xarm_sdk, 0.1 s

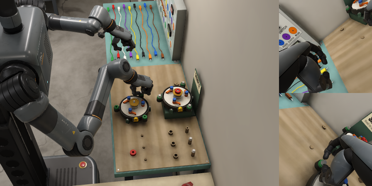R 492 74 44, 0 -4 -100, 98 19 -1, 7, tips 17 28 107, 25 58 109, 6 45 63, -14 43 56. L 425 300 116, 0 0 -100, -100 -1 0, 9, tips 17 -28 108, 25 -64 109, 6 -44 75, -13 -40 66. Base. Camera 367 -922 1148, 7 67 -74, 99 -10 1
right.set_servo_cartesian([492.3, 74.0, 44.4, -179.6, 2.1, 100.8])
right.set_gripper_position(60)
right.move_thumb(16.7, 28.2, 107.3)
right.move_index(24.9, 57.9, 109.2)
right.move_middle(5.6, 45.0, 63.4)
right.move_ring(-13.6, 42.8, 56.2)
left.set_servo_cartesian([424.9, 300.1, 116.5, -180.0, -0.1, -89.3])
left.set_gripper_position(78)
left.move_thumb(17.4, -28.4, 107.6)
left.move_index(25.5, -63.7, 108.5)
left.move_middle(5.6, -43.7, 74.8)
left.move_ring(-13.1, -39.9, 66.2)
base.move(0.0, 0.0, 0.0)

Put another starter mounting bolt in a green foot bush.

right.set_servo_cartesian([492.4, 74.0, 44.7, -179.6, 2.1, 100.8])
right.set_gripper_position(74)
right.move_thumb(16.7, 29.3, 107.3)
right.move_index(24.9, 62.2, 109.2)
right.move_middle(5.6, 43.5, 69.4)
right.move_ring(-13.6, 40.3, 61.2)
left.set_servo_cartesian([424.8, 300.1, 116.5, -180.0, -0.1, -89.2])
left.set_gripper_position(75)
left.move_thumb(17.5, -28.4, 107.6)
left.move_index(25.9, -63.8, 108.5)
left.move_middle(5.6, -43.7, 75.0)
left.move_ring(-13.3, -40.2, 65.8)
